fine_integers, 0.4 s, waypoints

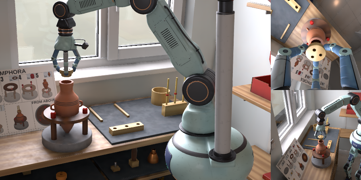R 526 -166 329, 0 1 -100, 74 68 0, 49, tips 0 -33 146, 29 16 146, -28 16 145. Base. Camera 166 1370 830, 4 -94 -35, -100 -6 4
52598,-16632,32950,-12625,-28705,-102,4897,0,-3278,14585,2878,1617,14577,-2752,1565,14545,0,0,0

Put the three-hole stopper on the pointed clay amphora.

52611,-16610,32593,-12622,-28730,-123,3401,0,-1255,13866,339,46,13335,-383,184,13446,-8,0,-1
